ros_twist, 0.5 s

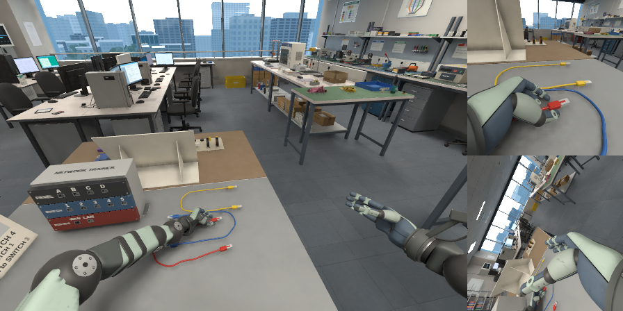R 435 -360 1177, 66 74 17, 72 -55 -42, 81, tips 13 -10 103, 18 89 104, 3 90 105, -11 90 102. L 693 -24 890, 13 -76 -64, -99 -17 0, 13, tips 14 -21 104, 13 -57 105, 5 -36 63, -8 -34 56. Base. Camera 141 -17 1516, 84 -15 -52, -17 -99 0

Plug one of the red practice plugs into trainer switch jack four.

right_twist: {linear: {x: 0.001, y: -0.001, z: 0.000}, angular: {x: 0.00, y: 0.00, z: 0.00}}
right_gripper: {position: 0.081}
right_thumb: {thumb_x: 0.000, thumb_y: 0.000, thumb_z: 0.000}
right_index: {index_x: 0.000, index_y: 0.000, index_z: 0.000}
right_middle: {middle_x: 0.000, middle_y: 0.000, middle_z: 0.000}
right_ring: {ring_x: 0.000, ring_y: 0.000, ring_z: 0.000}
left_twist: {linear: {x: -0.005, y: 0.003, z: 0.008}, angular: {x: 0.00, y: 0.00, z: 0.00}}
left_gripper: {position: 0.000}
left_thumb: {thumb_x: 0.003, thumb_y: -0.034, thumb_z: -0.010}
left_index: {index_x: 0.004, index_y: 0.033, index_z: -0.010}
left_middle: {middle_x: 0.000, middle_y: -0.001, middle_z: -0.009}
left_ring: {ring_x: 0.000, ring_y: 0.000, ring_z: -0.010}
cmd_vel: {linear: {x: 0.000, y: 0.000}, angular: {z: 0.000}}
